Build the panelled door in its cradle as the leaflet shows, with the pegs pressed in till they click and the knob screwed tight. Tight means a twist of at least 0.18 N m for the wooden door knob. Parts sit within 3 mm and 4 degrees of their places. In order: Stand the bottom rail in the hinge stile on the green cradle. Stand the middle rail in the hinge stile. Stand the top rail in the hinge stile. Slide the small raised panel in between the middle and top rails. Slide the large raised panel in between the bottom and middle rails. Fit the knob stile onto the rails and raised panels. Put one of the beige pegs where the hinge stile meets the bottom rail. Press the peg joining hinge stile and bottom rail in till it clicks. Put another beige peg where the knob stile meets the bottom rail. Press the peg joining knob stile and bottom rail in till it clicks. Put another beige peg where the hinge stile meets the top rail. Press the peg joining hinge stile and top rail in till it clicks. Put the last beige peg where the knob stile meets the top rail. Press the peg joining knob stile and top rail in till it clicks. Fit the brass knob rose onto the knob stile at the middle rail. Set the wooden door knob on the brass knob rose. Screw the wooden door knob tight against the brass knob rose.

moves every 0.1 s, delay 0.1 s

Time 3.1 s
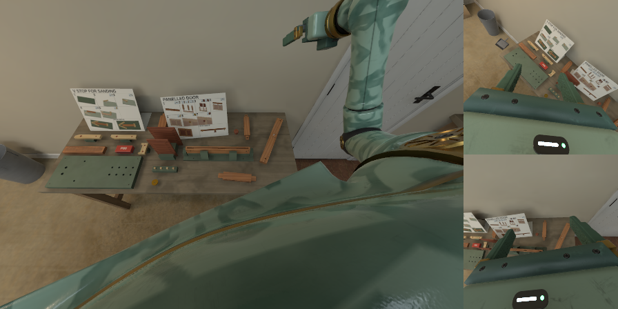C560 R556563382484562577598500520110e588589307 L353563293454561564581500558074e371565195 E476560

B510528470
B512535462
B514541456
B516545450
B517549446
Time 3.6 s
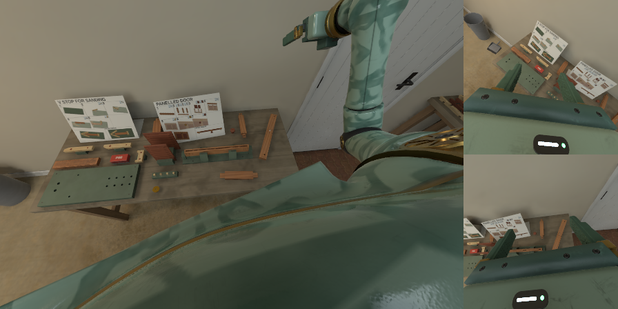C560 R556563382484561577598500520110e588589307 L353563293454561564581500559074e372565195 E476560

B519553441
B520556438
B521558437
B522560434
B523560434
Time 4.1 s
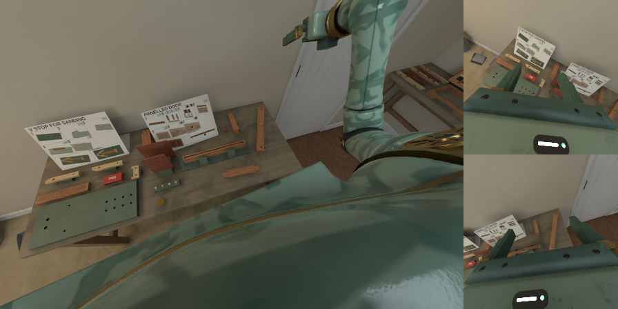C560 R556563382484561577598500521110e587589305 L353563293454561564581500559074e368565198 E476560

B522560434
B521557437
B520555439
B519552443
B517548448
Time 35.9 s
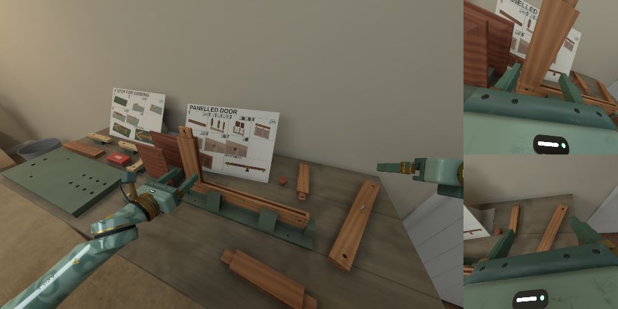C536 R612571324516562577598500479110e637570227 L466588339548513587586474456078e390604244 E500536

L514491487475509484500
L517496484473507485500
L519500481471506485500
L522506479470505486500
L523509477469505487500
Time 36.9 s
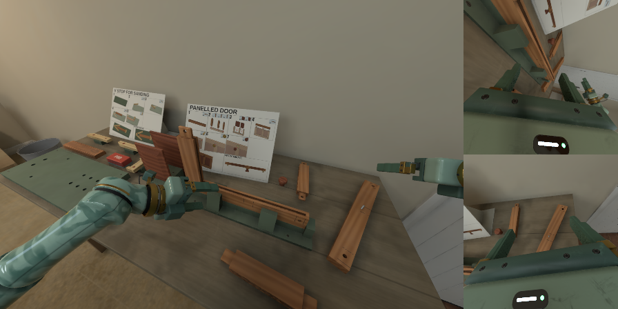C536 R612571324516562577598500479110e637570227 L487594319574553542555417510078e389595261 E500536

L528523470466498497500
L527522471467497499500
L526521472469497500500
L525521472468496502500
L525520471467495504500
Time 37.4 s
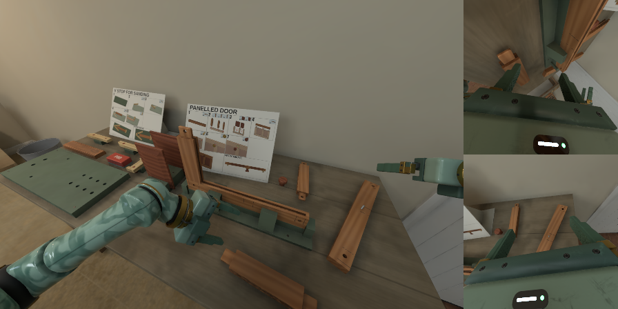C536 R612571324516562577598500479110e637569227 L502606303574566509550436558078e398596270 E500536

L525518471468495506500
L523516473469495508500
L519513477471495508500
L516510480475495508500e520499512
L511506486483497507500e516500508
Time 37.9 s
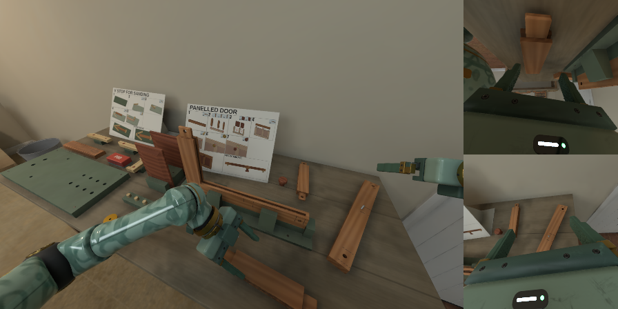C536 R612571324516562577598500479110e636569226 L514615288565571474547489587078e412596280 E500536

L507503491489498505500
L503501496494499502500
hold
hold
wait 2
L503504497
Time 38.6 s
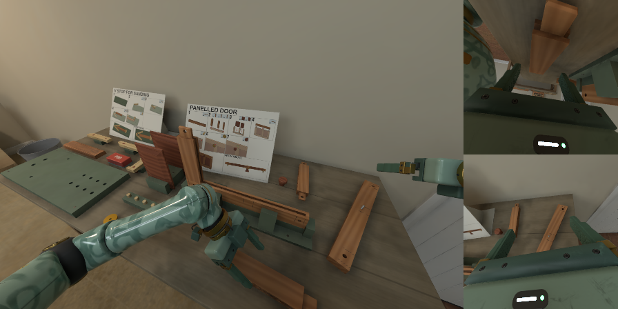C536 R612571324516562577598500479110e636570227 L516616286563570467546501589078e415596281 E500536

L507508495
L511513493501501500500
L513517492
L513516492
L511513493
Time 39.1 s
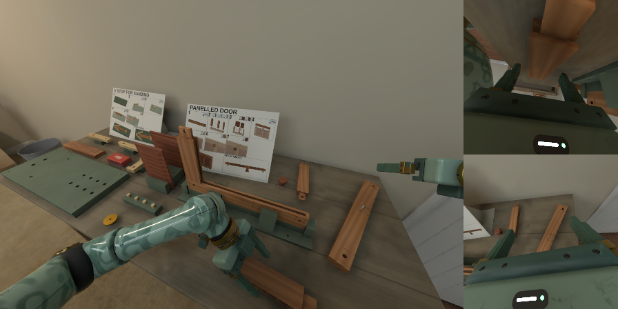C536 R612571324516562577598500479110e636570227 L522623283563571467547500588078e420600279 E500536

L508508495
L505505497
L503503499
L501502499500500500460
L501501499
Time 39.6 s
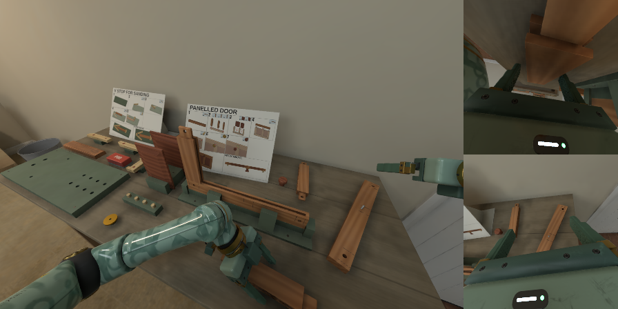C536 R612571324516562577598500479110e636570227 L525626281563571467547500588078e422602278 E500536

hold
hold
hold
hold
hold
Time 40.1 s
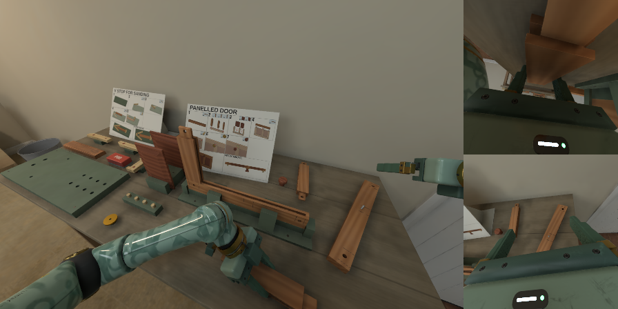C536 R612571324516562577598500479110e636570227 L525626281563571467547500588049e422602278 E500536

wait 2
L500496499
L500491499
L499485501502501500500
L499480504505503500500
L498478508509506500500
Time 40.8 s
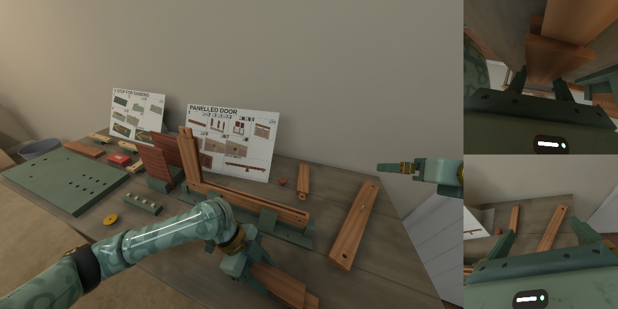C536 R612571324516562577598500479110e636570227 L525622282562571468548498588050e422601280 E500536

L498478513514508500500e505486514
L497478519521512501500
L496477523526515502500
L495475527528517503500
L495473529528517504500
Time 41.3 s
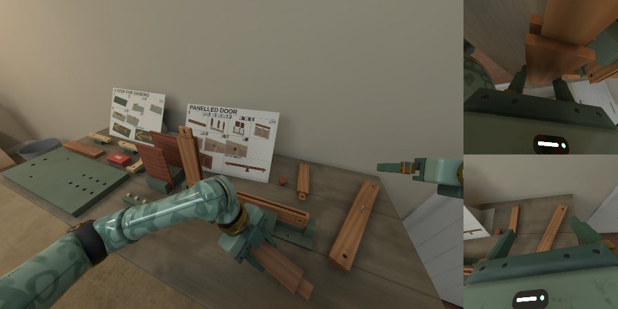C536 R612571324516562577598500479110e636570226 L523610291555582483565471570050e424591289 E500536

L496472529528517505500e508472517
L496471529528516506500e509472515
L495467531529517508500e508469515
L494465531530517509500
L494464531530517510500
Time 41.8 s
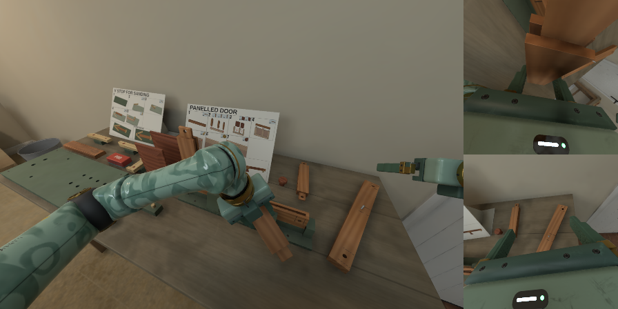C536 R612571324516562577598500479110e636570226 L520593309543589516587454519050e429571299 E500536

L494463531529517512500
L495464529528515513500
L495466526527513513500e507478505
L495471524525512513500
L495477521523511513500
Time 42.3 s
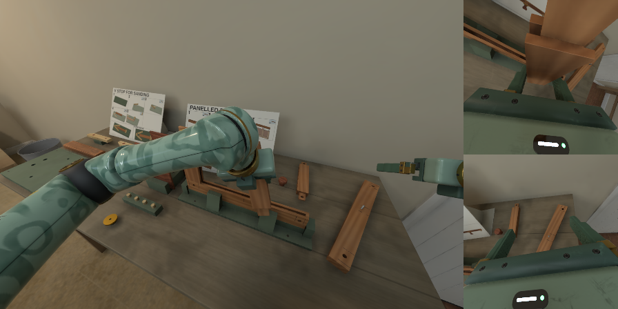C536 R612571324516562577598500479110e636570227 L517577323533582546594474479050e432559303 E500536

L495488517520509511500
L496499512516507509500
L497506508510504506500
L499509504505502504500
L500506501
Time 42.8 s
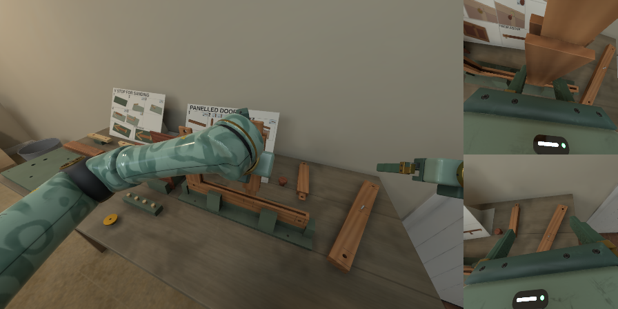C536 R612571324516562577598500479110e636570226 L516574330527571565593499462050e433558303 E500536

L500502499501500500500
hold
L499499499
hold
hold
hold
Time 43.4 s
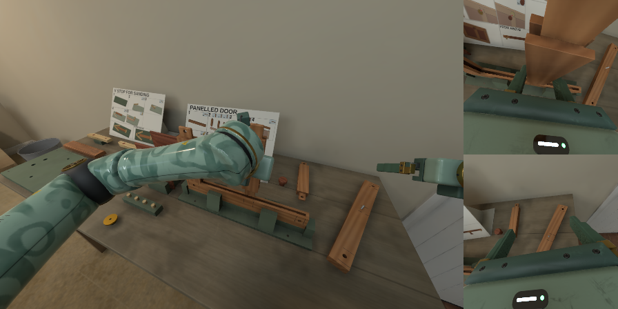C536 R612571324516562577598500479110e636570227 L516575331527571565593500462050e432559303 E500536

L500500500
L500501500
L500503500
L500504500501501500500
L500504501
L500504501
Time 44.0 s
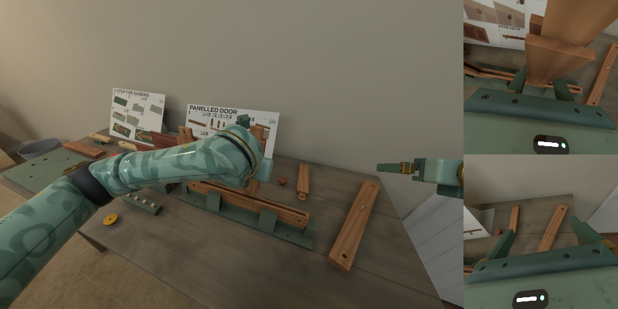C536 R612571324516562577598500479110e636570226 L516577331527570566592500461050e432560302 E500536

L500505500
L500505500
L500505499
L500505499
L500505499
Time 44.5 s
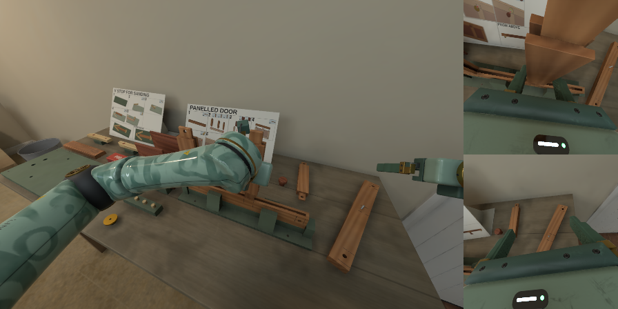C536 R612571324516562577598500479110e636570226 L516580331527570566592500461050e432563302 E500536

L499505500
L499505500
L500505499
L500505499
L500505500
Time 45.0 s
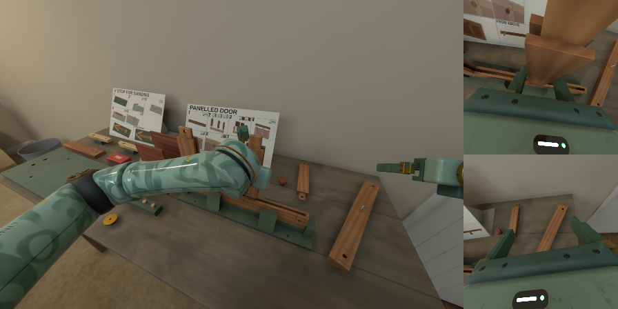C536 R612571324516562577598500479110e636570226 L516583331527570566592500461050e432565301 E500536

L499505500
L499505499
L499504499
L500505499
L500505500
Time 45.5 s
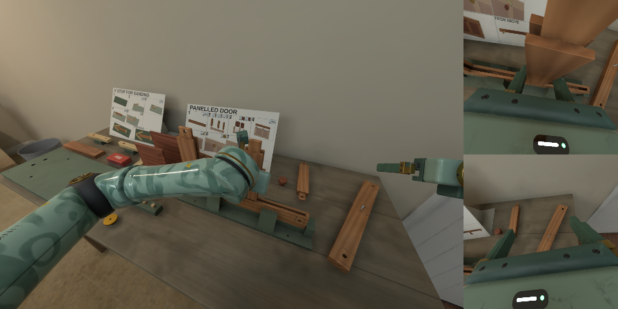C536 R612571324516562577598500479110e636570226 L516586331527570566592500461050e431567301 E500536

L500503500
L499501499
L499500499
hold
hold
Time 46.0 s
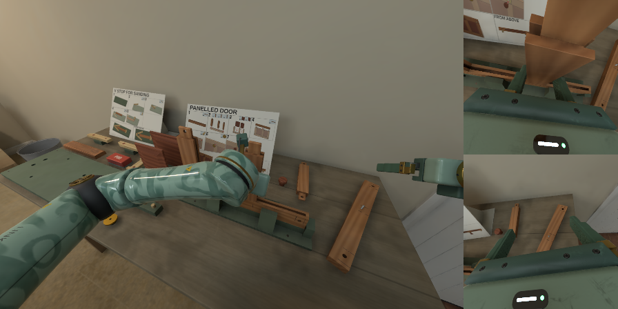C536 R612571324516562577598500479110e636570227 L516587331528570566592500461050e431568301 E500536

L500500500500500500522
hold
hold
L500498499
L499496496
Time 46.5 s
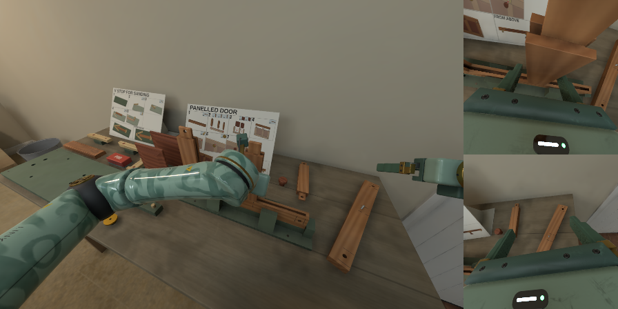C536 R612571324516562577598500479110e636570227 L516587331528570566592500461072e431568300 E500536

L497492493
L493487488500499500500
L489483484
L480483485499498500500
L470486490497496500500
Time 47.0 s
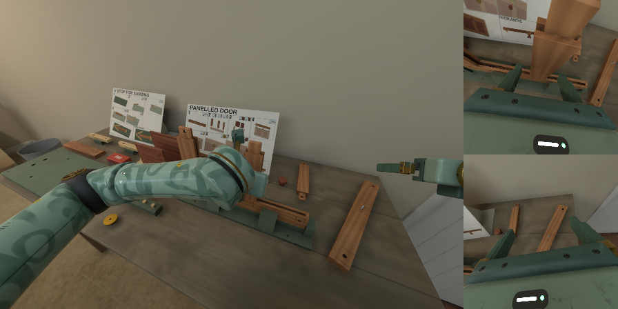C536 R612571324516562577598500479110e636570227 L512582326527570566593500462072e429565301 E500536

L457490497496494500500
L448494503495493500500e457494489
L445496506495493500500e454498484
L445498506495493501500e455497481
L446497506496492501500e457496479
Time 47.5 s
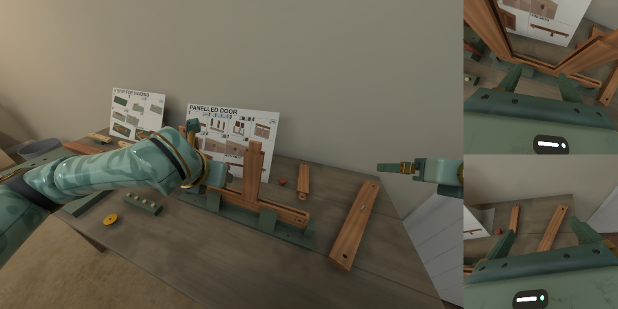C536 R612571324516562577598500480110e637570226 L488577326520575563596497472072e411560297 E500536

L448497506496492501500
L449498506496493500500
L450498506497493500500
L448497506497493501500
L448496506496493501500
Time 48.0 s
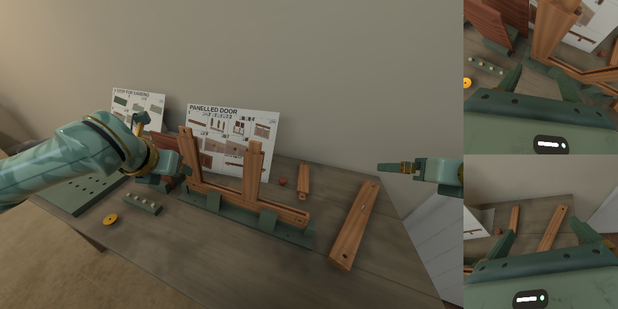C536 R612570324516562577598500480110e637570226 L461576329512579560599496485072e389558284 E500536

L447497506496492501500
L447497506497492501500e476498469
L446497506497493501500e478498469
L447497505497493501500e481496470
L448497506497492501500
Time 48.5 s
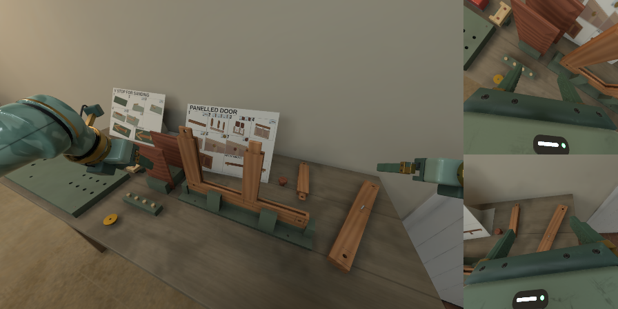C536 R612571324516562577598500480110e637569227 L432575333503583556600497498072e375556267 E500536

L448496506497492501500
L449497505497492501500
L450497505498492501500
L451497505498492501500
L452497505498492501500
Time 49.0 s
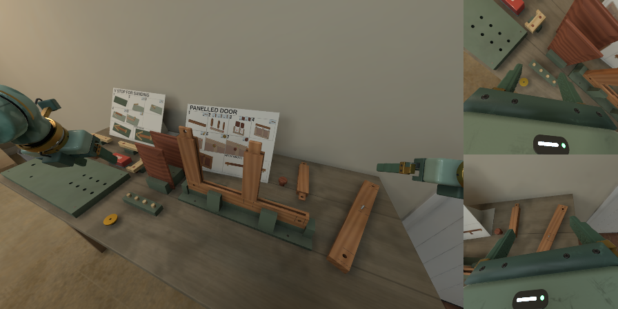C536 R612571324516562577598500480110e637570226 L405574336495586552599498513072e368553254 E500536

L461497504498494501500
L475498503499496501500
L489499501
L497499500
hold
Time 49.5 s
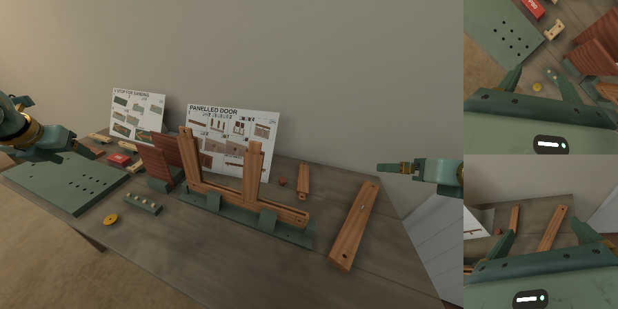C536 R612571324516562577598500479110e636570227 L390573337490587549598500520072e366552250 E500536

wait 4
L501500499
hold
hold
L500500500
hold
Re498506503
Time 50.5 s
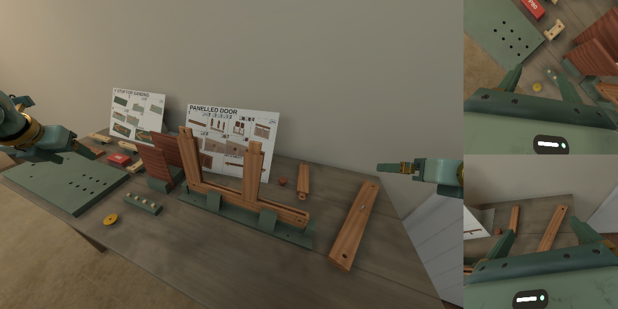C536 R612571324516562577598500479110e637570227 L391573337490587549598500520072e366552250 E500536

Re494517508
Re490527513
Re487531516
R499500500e484532518
Re481531520
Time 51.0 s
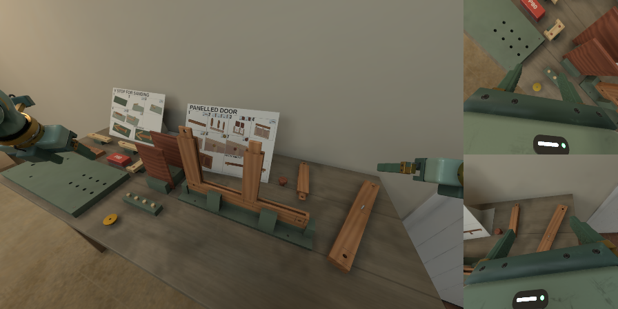C536 R612570324516562577598500479110e633579231 L391573337490587549598500520072e366552250 E500536

Re479530522
Re485521516
hold
hold
hold
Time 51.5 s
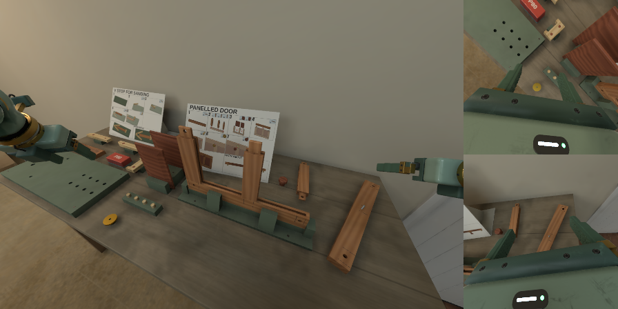C536 R612570324516562577598500479110e625591239 L391573337490587549598500520072e366552250 E500536

hold
R497505504497500501460
R492511510494500503500
R483520519488501505500e508479520
R475529527483502506500e505476533
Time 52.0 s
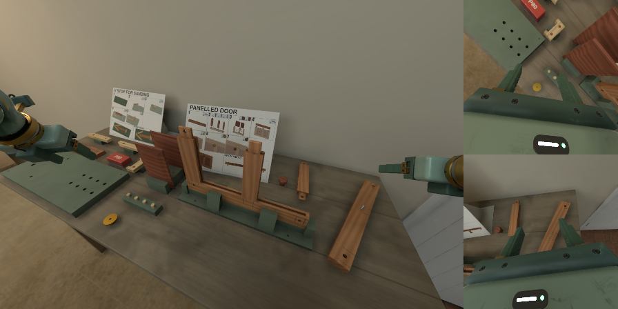C536 R610574327515567573598502479070e626589241 L391572337490587549598500521072e366552250 E500536

R471535531480503507500e495482544
R469537533479503507500e482493551
R466538535479503507500e470500555
R465539536478503507500e462501555
R464539535478504507500e457499553
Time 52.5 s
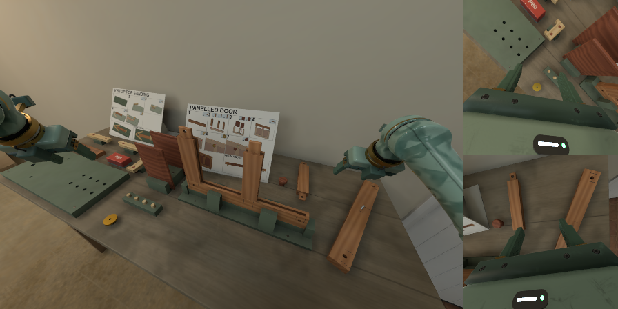C536 R593596346508592538595504471070e616582270 L391573337490587549598500521072e366552250 E500536

R466536533479504506500e454497548
R468534531480504505500
R471530528481503505500
R478521520486503504500
R485513512492502502500
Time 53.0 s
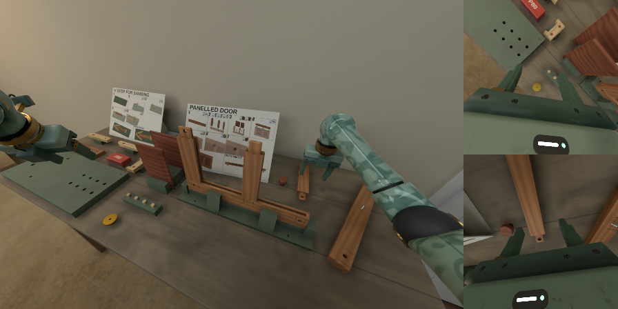C536 R578612361500600503593501463070e592577292 L391573337490587549598500521072e366551250 E500536

R493506505497501501500
hold
hold
hold
hold
R500505500
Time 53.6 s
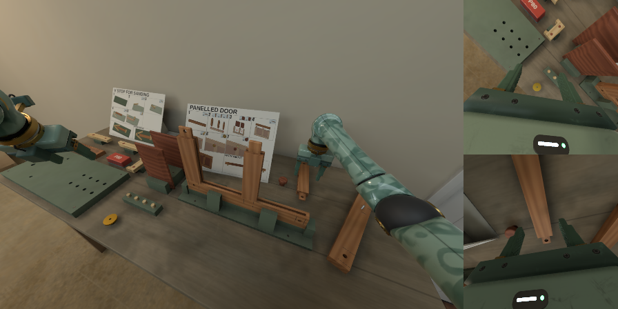C536 R576614363500600500592500462070e589576294 L391573337490587549598500520072e366552250 E500536

R500511501
R500518501
R500522501
R501522501500500499500
R501518500
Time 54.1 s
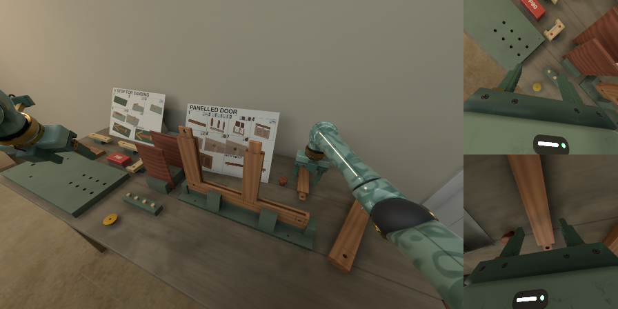C536 R576622364500600500592500462070e587578293 L391573337490587549598500520072e366552250 E500536

R500512500
R500508499
R500504499
R500502500500500500460
hold
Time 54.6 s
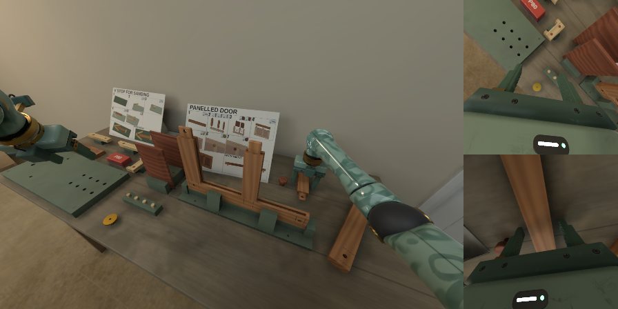C536 R577628364500600500592500462070e586580293 L391573337490587549598500520072e366552250 E500536

R500500500
R500500499
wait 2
R500496500
R500492500
R500486500
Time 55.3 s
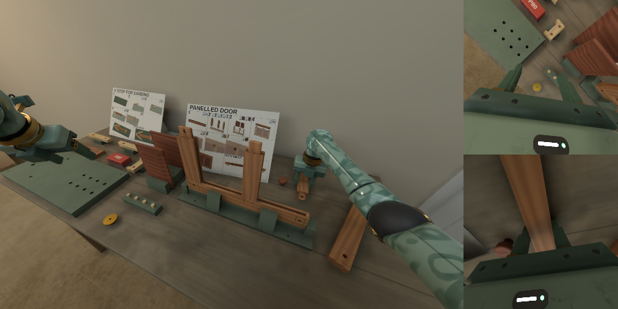C536 R577628364500600499592500462041e586580293 L391573337490587549598500520072e366552250 E500536

R500483499
R500485499
R500489500
R501494500
hold
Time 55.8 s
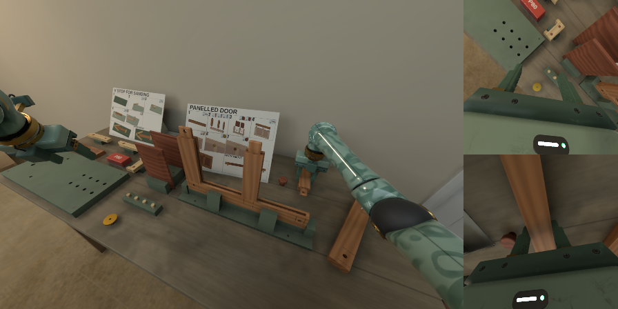C536 R577621364500600500592500462041e587577294 L391573337490587549598500520072e366552250 E500536

R500499499
hold
R500498500 L500499499
R500494500501500500500e499496499 L500495499e500496500
R500488499e498488498 L500488499e501491499
R500481499e496479497 L500481498e502484499
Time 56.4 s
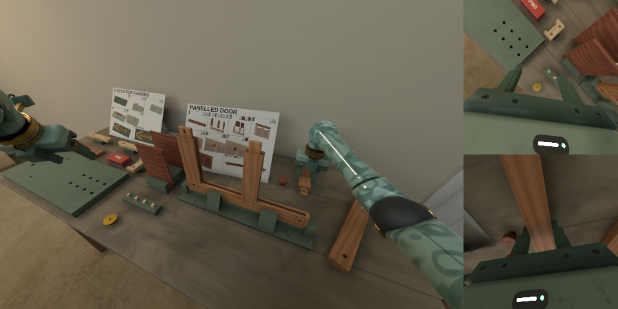C536 R577620364500600500592500462041e587576293 L391572338490587549598500520072e367551250 E500536

R500475499e495473498 L500476497e502481499
R500472499e495472498 L500473499e503480500
R500475499e494473498 L500476500e503481500
R500477499e493474498 L500477499e502481499
R500478500e493474498 L500478499e502480499
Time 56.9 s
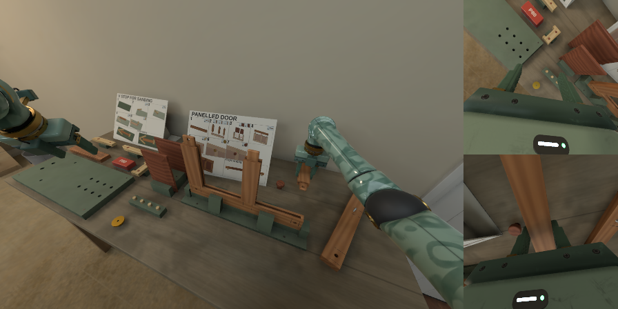C536 R577618368500600500592500462041e584574297 L391570341490587549598500520072e368552254 E500536

R499479500e493475498 L500480500e502481499
R500482499e493476498 L500482500e502482498
R500480499e493475498 L500480499e502481498
R500479499e492473498 L500479499e502480498
R500478500e492471499 L500478500e502479499
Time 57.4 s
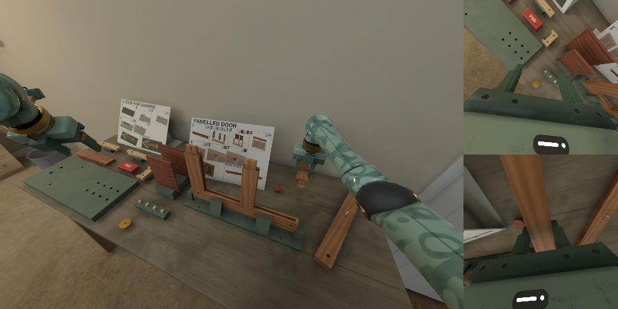C536 R577618372500600500592500462041e580571300 L391571345490587549598500520072e369552258 E500536

R500480500e492472499 L501480500e502480499
R500479500e491472499 L501480500e502480499
R500482500e489471499 L500483500e501480498
R500487500e489472500 L499487500e501482497
Re493485501
